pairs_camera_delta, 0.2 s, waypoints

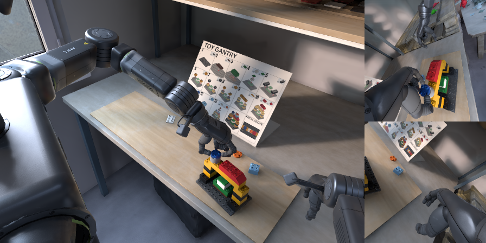R 346 227 698, 0 78 63, 38 -58 72, 54, tips 14 12 124, 23 80 125, 6 81 125, -10 40 66, -22 39 59. L 103 105 785, 2 77 64, -99 -9 13, 16, tips 17 -25 106, 18 -68 108, 6 -44 69, -10 -41 62, -21 -40 55. Base. Camera 705, 0 -78 -63

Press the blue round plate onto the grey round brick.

R: position x=+0 y=+0 z=+0 grip=-1 thumb thumb_x=+0 thumb_y=+0 thumb_z=+0 index index_x=+0 index_y=+0 index_z=+0 middle middle_x=+0 middle_y=+0 middle_z=+0 ring ring_x=+0 ring_y=+0 ring_z=+0 little little_x=+0 little_y=+0 little_z=+0 | L: position x=+0 y=-1 z=-1 rotation rx=+0.0 ry=-0.1 rz=+0.0 grip=+3 thumb thumb_x=+0 thumb_y=+3 thumb_z=+0 index index_x=+0 index_y=-2 index_z=+0 middle middle_x=+0 middle_y=+0 middle_z=+0 ring ring_x=+0 ring_y=+0 ring_z=+0 little little_x=+1 little_y=+0 little_z=+1 | base forward=+0 left=+0 turn_left=+0.0
